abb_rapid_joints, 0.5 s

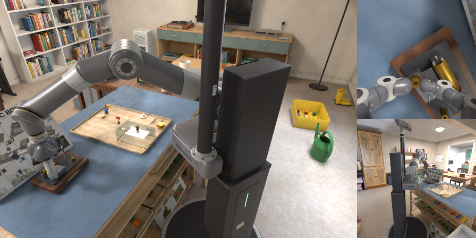R joints -75 54 -11 70 -8 67 42, 311 637 874, 0 0 -100, 100 4 0, 10, tips 0 -19 158, 30 114 166, 0 15 160, -30 114 166. Torso joints 747. Base. Camera -539 561 1566, 72 -45 -54, -53 -85 0
MoveAbsJ [-74.6,53.6,-10.7,70.0,-7.8,67.2,41.7], vmax, fine, tool0;
g_MoveTo 10.4;
Set_thumb [0.0,-19.0,157.9];
Set_index [30.3,113.6,165.7];
Set_middle [0.0,14.7,159.7];
Set_ring [-30.3,113.9,165.9];
Set_torso [746.6];
Set_base [0.0,0.0,0.0];

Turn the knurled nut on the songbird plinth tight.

MoveAbsJ [-75.7,53.7,-12.5,70.3,-6.4,66.9,48.9], vmax, fine, tool0;
g_MoveTo 18.4;
Set_thumb [0.0,-22.6,157.9];
Set_index [30.3,114.1,165.2];
Set_middle [0.0,18.3,159.7];
Set_ring [-30.3,114.6,165.2];
